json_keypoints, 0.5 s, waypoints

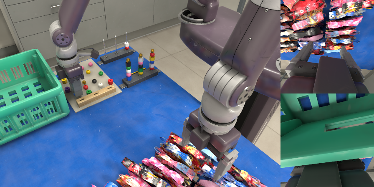R 510 -297 28, 0 0 -100, 0 -100 0, 26. L 373 179 107, 0 0 -100, 0 -100 0, 94. Base. Camera 650 329 566, -41 -61 -68, -83 56 0
{"right": {"points": [509.8, -296.8, 147.5, 509.5, -273.6, 27.6, 509.7, -319.6, 27.5]}, "left": {"points": [373.1, 178.9, 227.1, 372.9, 121.9, 107.0, 372.9, 235.9, 107.1]}, "base": [0.0, 0.0, 0.000]}

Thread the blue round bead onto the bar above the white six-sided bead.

{"right": {"points": [509.5, -296.4, 139.6, 509.5, -273.3, 19.6, 509.7, -319.3, 19.6]}, "left": {"points": [372.9, 178.8, 227.0, 372.8, 121.9, 107.0, 372.8, 235.9, 107.1]}}
